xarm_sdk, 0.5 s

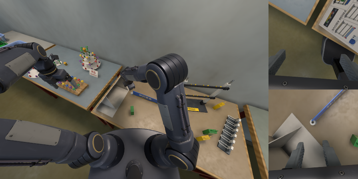R 502 37 232, 30 -3 -95, -86 -44 -26, 37. L 371 412 401, 0 0 -100, 0 -100 0, 110. Base. Head 0 54. Camera 45 2 830, 58 0 -81, 0 -100 0
right.set_servo_cartesian([502.2, 37.0, 232.1, -164.6, -9.1, -65.6])
right.set_gripper_position(284)
left.set_servo_cartesian([370.7, 412.3, 400.9, 179.9, 0.1, 0.0])
left.set_gripper_position(850)
base.move(0.0, 0.0, 0.0)
head.move(0.1, 54.4)

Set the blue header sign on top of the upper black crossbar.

right.set_servo_cartesian([518.9, -54.4, 147.8, -179.2, -18.7, -101.7])
left.set_servo_cartesian([370.5, 412.3, 401.0, 179.9, 0.1, 0.0])
base.move(-0.1, -0.1, 0.0)
head.move(0.2, 54.4)
